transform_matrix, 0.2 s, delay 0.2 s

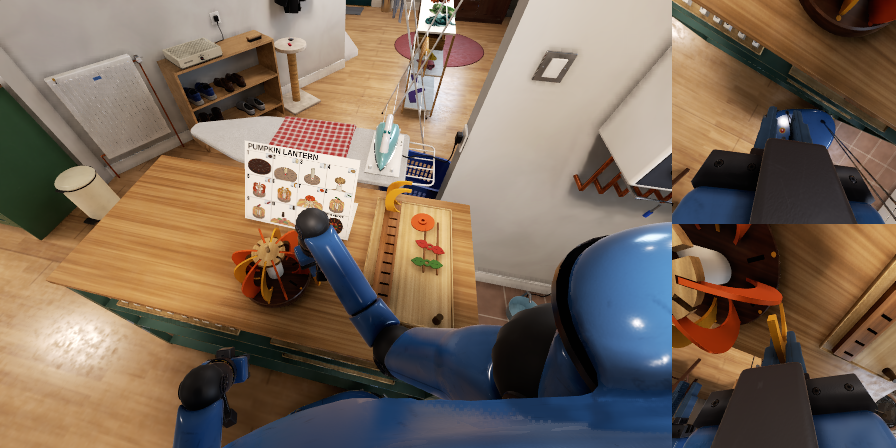R 487 -81 1008, 1 2 -100, 14 -99 -2, 10. L 322 173 949, 37 -6 -93, -18 -98 0, 22. Base. Camera 101 -22 1740, 58 -18 -80, -30 -95 0
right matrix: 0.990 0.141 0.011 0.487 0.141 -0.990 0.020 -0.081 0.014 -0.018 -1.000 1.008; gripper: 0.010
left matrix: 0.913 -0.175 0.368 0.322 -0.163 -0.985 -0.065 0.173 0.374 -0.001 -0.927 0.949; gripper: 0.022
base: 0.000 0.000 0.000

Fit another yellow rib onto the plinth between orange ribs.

right matrix: 0.791 0.611 -0.002 0.510 0.611 -0.791 0.000 -0.019 -0.001 -0.002 -1.000 1.014; gripper: 0.000
left matrix: 0.913 -0.175 0.368 0.322 -0.163 -0.984 -0.065 0.173 0.374 0.000 -0.927 0.948
